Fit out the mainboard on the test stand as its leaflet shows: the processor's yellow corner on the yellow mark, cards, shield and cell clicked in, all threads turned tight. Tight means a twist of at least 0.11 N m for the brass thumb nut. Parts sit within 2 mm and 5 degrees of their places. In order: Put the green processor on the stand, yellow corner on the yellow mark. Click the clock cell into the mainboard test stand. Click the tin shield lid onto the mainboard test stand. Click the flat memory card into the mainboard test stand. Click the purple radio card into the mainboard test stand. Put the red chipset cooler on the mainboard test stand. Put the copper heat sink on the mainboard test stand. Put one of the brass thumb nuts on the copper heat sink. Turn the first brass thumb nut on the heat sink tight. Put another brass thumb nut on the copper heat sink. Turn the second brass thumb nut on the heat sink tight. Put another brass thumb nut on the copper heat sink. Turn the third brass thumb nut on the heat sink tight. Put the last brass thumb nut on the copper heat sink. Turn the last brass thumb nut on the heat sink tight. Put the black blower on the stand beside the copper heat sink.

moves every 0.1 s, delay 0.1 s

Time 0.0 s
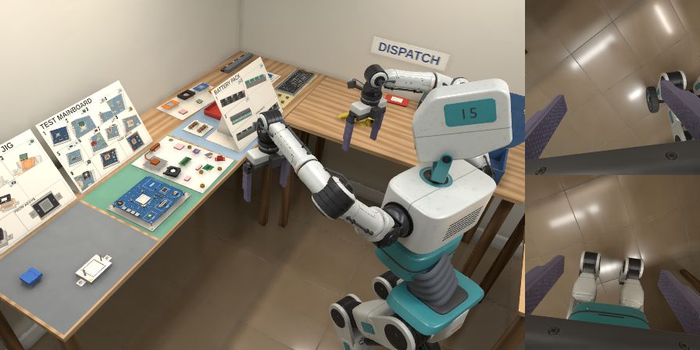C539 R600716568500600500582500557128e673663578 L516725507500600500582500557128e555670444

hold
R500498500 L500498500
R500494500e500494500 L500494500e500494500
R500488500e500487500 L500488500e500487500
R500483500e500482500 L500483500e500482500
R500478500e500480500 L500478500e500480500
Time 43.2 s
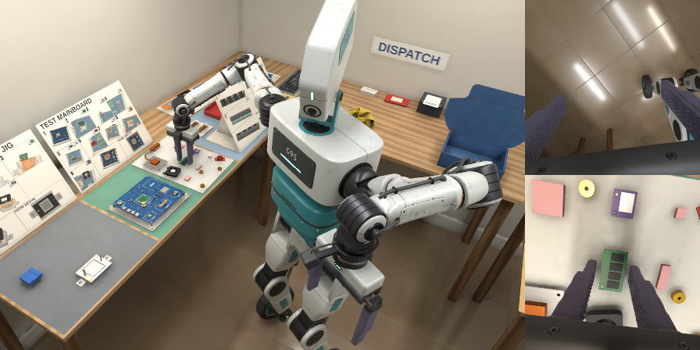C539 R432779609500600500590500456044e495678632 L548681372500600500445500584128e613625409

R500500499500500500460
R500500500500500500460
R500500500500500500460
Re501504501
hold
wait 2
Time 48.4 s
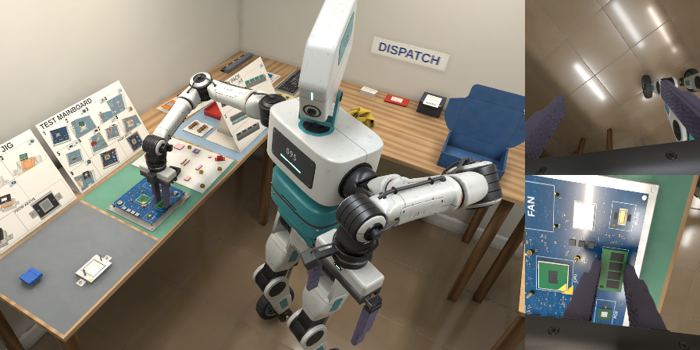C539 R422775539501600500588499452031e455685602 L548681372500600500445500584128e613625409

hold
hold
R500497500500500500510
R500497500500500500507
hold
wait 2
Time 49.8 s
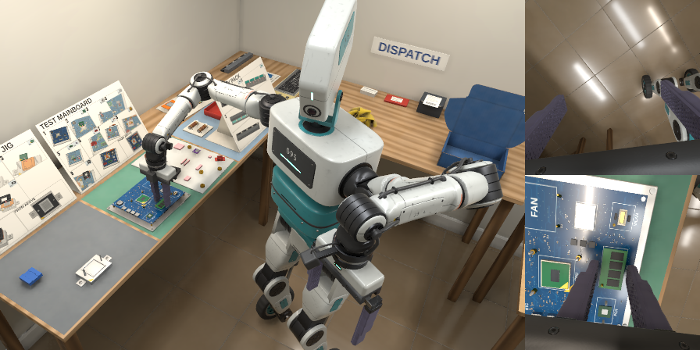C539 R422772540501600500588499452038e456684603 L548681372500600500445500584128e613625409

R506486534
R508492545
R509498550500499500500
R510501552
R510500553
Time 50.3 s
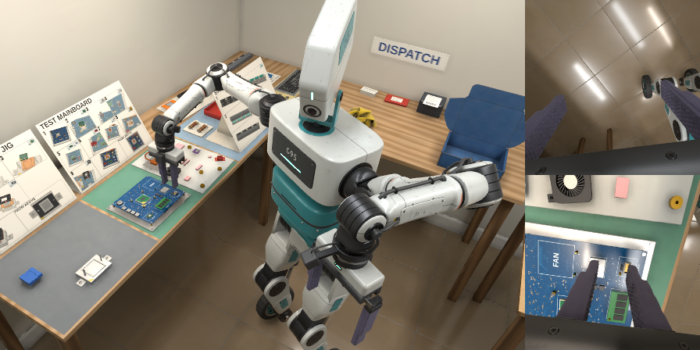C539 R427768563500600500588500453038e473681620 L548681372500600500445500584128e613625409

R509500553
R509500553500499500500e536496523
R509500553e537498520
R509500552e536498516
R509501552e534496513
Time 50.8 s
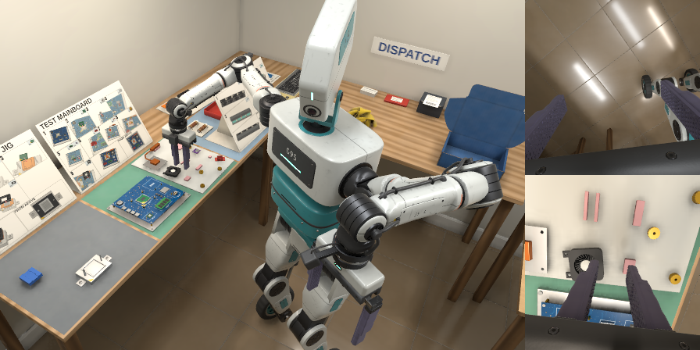C539 R434768593500600499589500454038e495679632 L548681372500600500445500584128e613625409

R509501553501499500500e531496510
R509500553e529497508
R509501552e526498506
R508505548e520499504
R507510542
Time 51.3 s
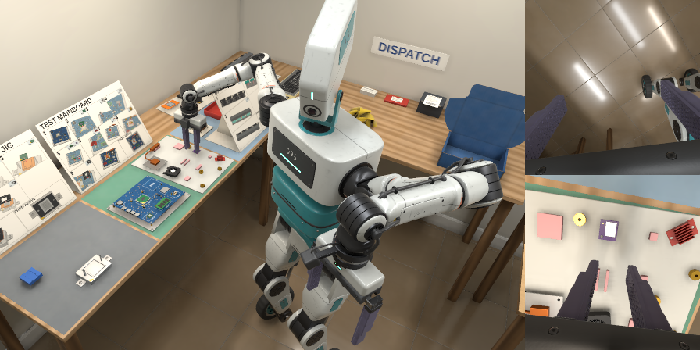C539 R440769621500600500589500455038e510677635 L549681372500600500445500584128e613625409

R504513526
R502513509
R500508501
hold
R500500500500499500500
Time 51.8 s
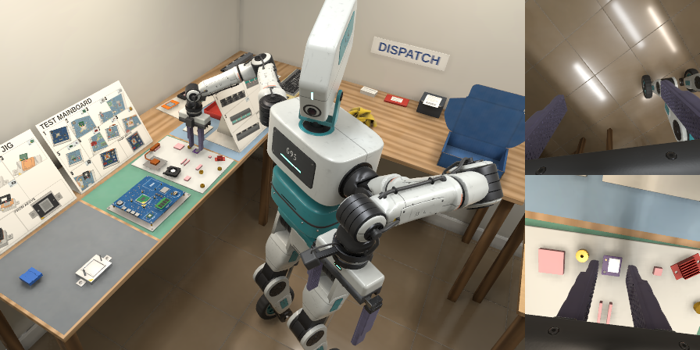C539 R442774628500600500589500455038e510678635 L548681372500600500445500584128e613625409

hold
hold
R499503500
R499506500
R499509500
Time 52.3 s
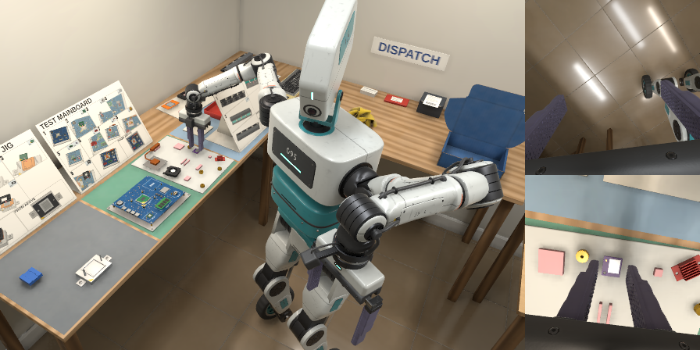C539 R441775628500600500590500456038e510678635 L548681372500600500445500584128e613625409

R500510500
R500508500
R500506500
hold
hold
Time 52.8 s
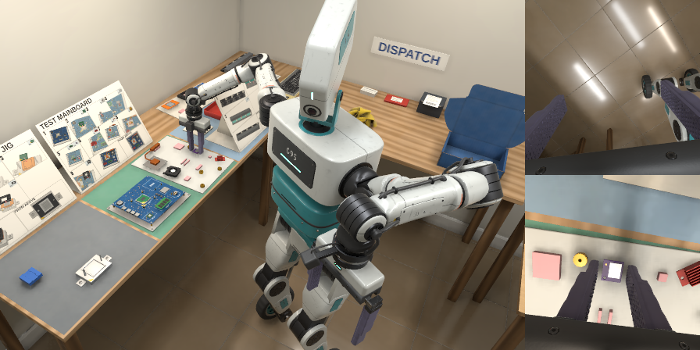C539 R441779628500600500590500456038e508678635 L548681372500600500445500584128e613625409

R500500500500500500462
hold
hold
hold
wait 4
R500490500e506501501
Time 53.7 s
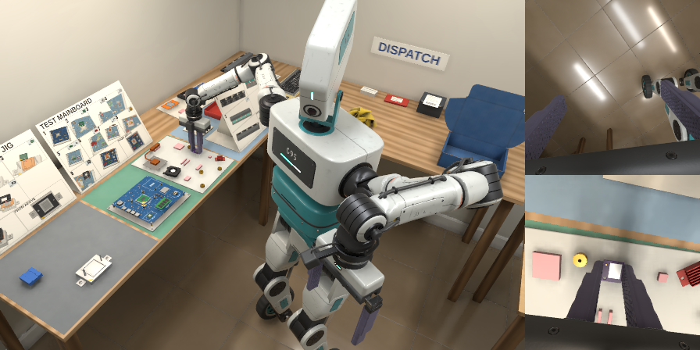C539 R441779628500600500590500456026e508678635 L548681372500600500445500584128e613625409

R500479498e508499501
R499473487e506497501
R498474474
R495484460500501500500
R495496451
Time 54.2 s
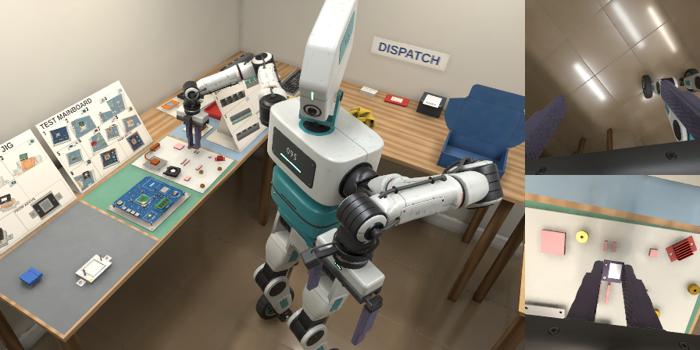C539 R440767620500600500590500456026e511677635 L549681372500600500445500584128e613625409

R495500448
R495501448500501500500e473504493
R495500448e470508491
R495499447
R495500448499501500500
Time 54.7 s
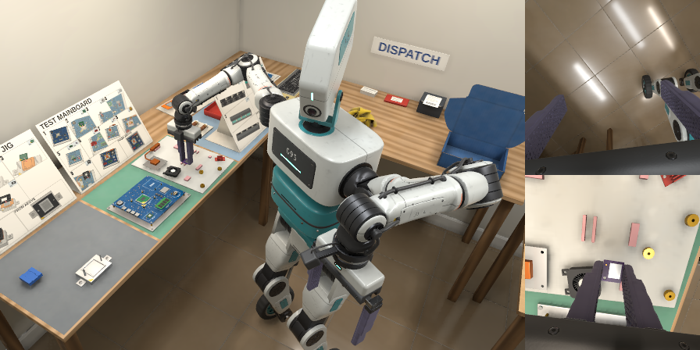C539 R436767588500600501589501454026e493679631 L548681372500600500445500584128e613625409

R495501448
R495500448
R495500449
R495504453500501500500
R496509459
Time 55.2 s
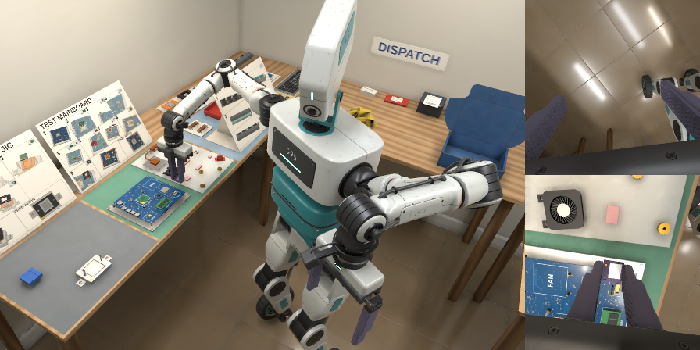C539 R432768560500600501588500453026e472681620 L548681372500600500445500584128e613625409

R498512476
R499513493499500500500
R500508500
hold
hold
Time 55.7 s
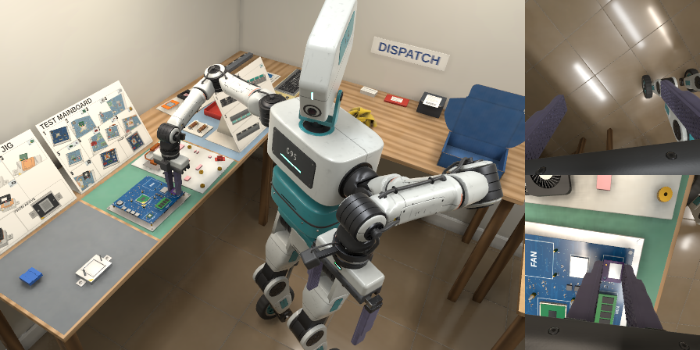C539 R431773554500600500588500452026e467683616 L548681372500600500445500584128e613625409

R500501500
R500502500
R499503500
R499503500
R500503500
R500503500
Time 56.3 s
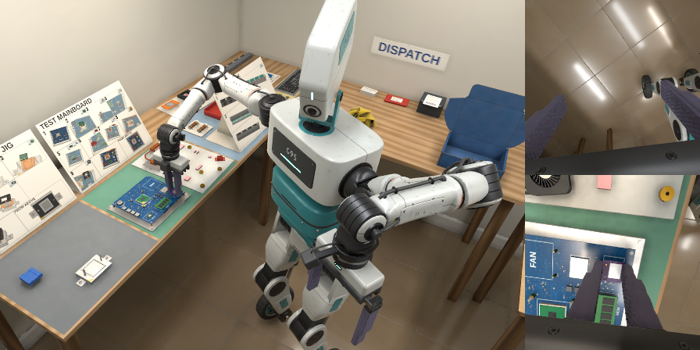C539 R431774554500600500588500453026e467683615 L548681372500600500445500584128e613625409

R500504500
R500505500
R500506500
R500508500
hold
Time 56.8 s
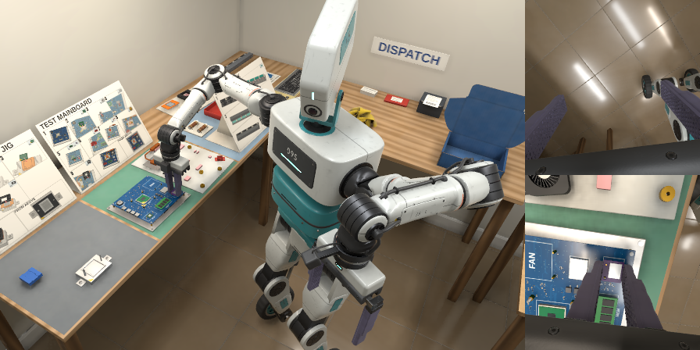C539 R431774554500600500588500452026e467683615 L549681372500600500445500584128e613625409

hold
hold
R500501500
R500498500
hold
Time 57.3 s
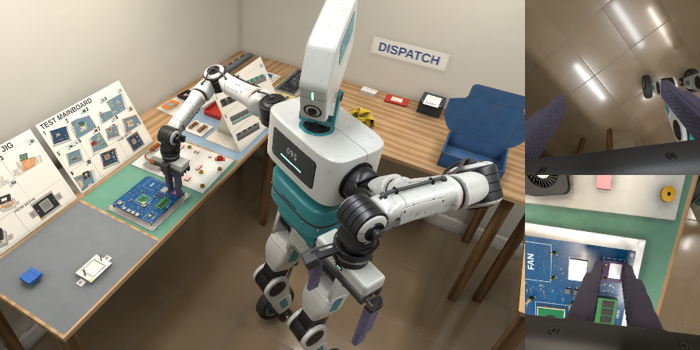C539 R431775554500600500588500453026e467683615 L548681372500600500445500584128e613625409

hold
hold
hold
R500497500500500500510
R500497500500500500507
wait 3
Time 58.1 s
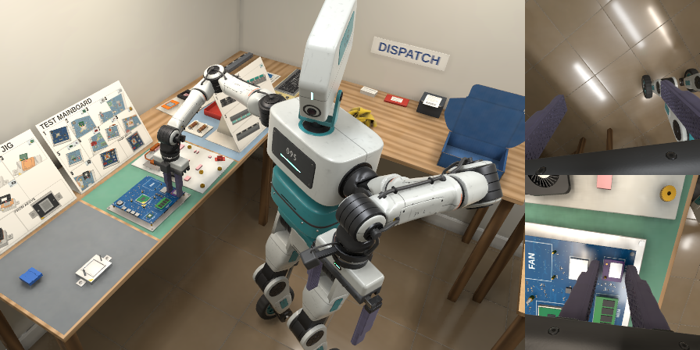C539 R431774554500600500588500452036e467683615 L549681372500600500445500584128e613625409

hold
hold
hold
R500495500
R502488503500501500505
R508484514500505500500
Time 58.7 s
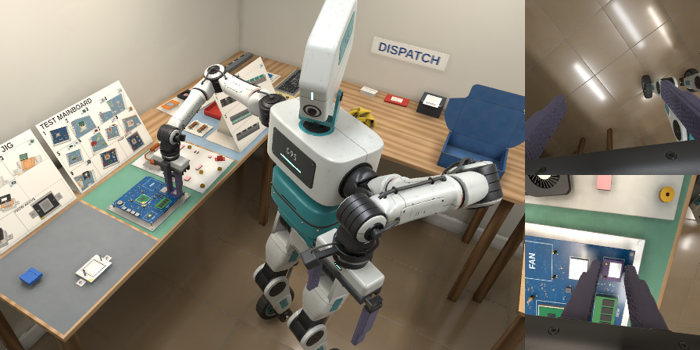C539 R431773554500600500588500452033e468682616 L548681372500600500445500584128e613625409

R514485527500510500500
R519491537500515500500
R523497542500517500500e541494528
R524500544500518500500e546496527
R524500545500518500500e550496523
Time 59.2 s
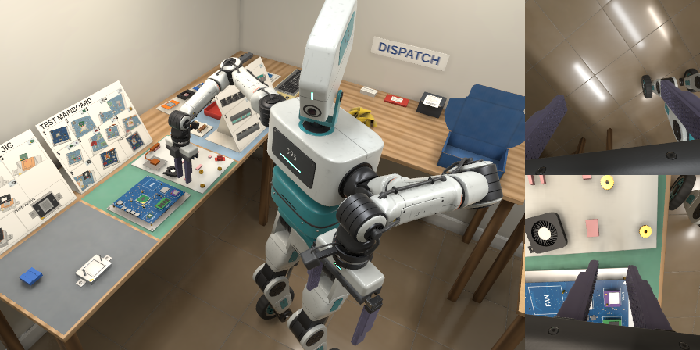C539 R441768572500600500574500432038e489679630 L548681372500600500445500584128e612625409

R524500545500518499500e549494518
R525501545501517499500e549493514
R524500545501517500500e548492509
R524500545500518500500e550491506
R524500545500518499500e548492503
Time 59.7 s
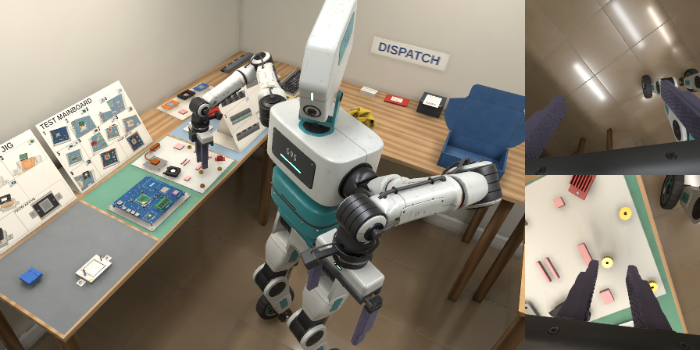C539 R454768594499600500550500413038e512676635 L548681372500600500445500584128e612625409

R523501545500518499500e542494499
R521506541501516500500e535497497
R519512534501513500500
R511513520500508500500
R504512508
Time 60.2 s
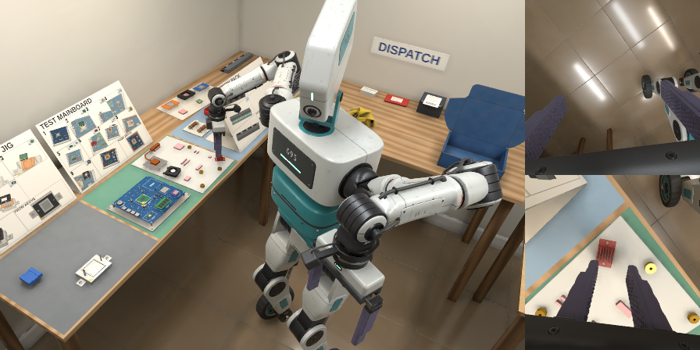C539 R468771617500600500519500402038e535673634 L549681372500600500445500584128e612625409

R500508501
hold
R500500500
hold
R500501500
R500505500
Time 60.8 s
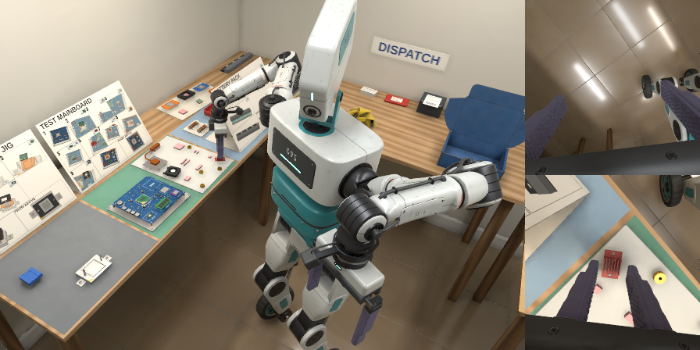C539 R468774618500600500518500402038e534674634 L548681372500600500445500584128e612625409

R499509501
R499510501
R500510500
R500509500
R499507500
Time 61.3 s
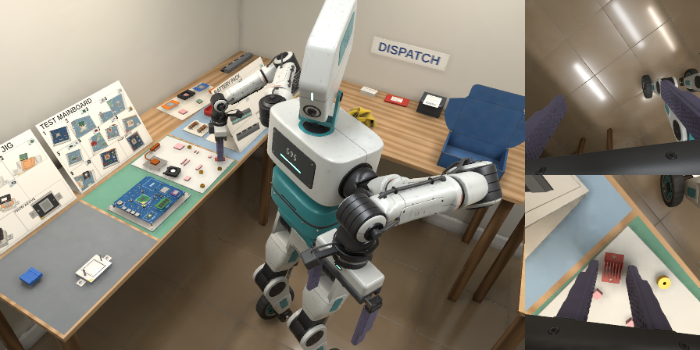C539 R468779618500600500518500402038e532675634 L548681372500600500445500584128e612625409

hold
R500501500
R501500500500500500493
hold
R500500500
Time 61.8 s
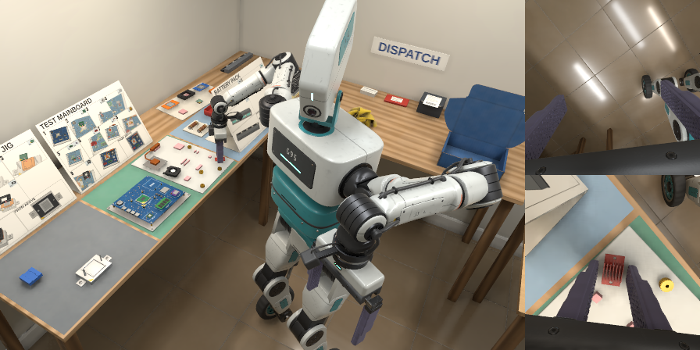C539 R468780618500600500518500402038e531675635 L548681372500600500445500584128e612625409

R500500500500500500493
R500500500500500500493
R500500500500500500493
Re501503500
R500500500500500500493
